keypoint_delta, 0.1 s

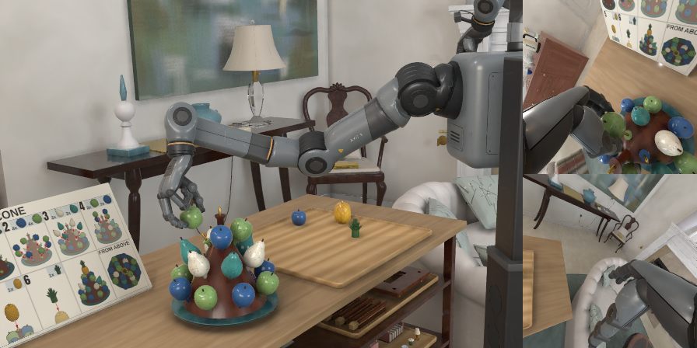R 615 139 1889, 0 100 0, -4 0 100, 96, tips 17 -13 122, 29 106 123, 6 107 125, -18 107 121. L -181 410 1366, 46 88 4, 65 -37 67, 43, tips 17 -16 123, 26 -76 124, 6 -75 124, -13 -42 56. Base. Camera 645, -1 23 97, 100 4 0

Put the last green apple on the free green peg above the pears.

R500500500 L507505500485508495504497514t502484498i499509499m500508498r500500500 B500500500
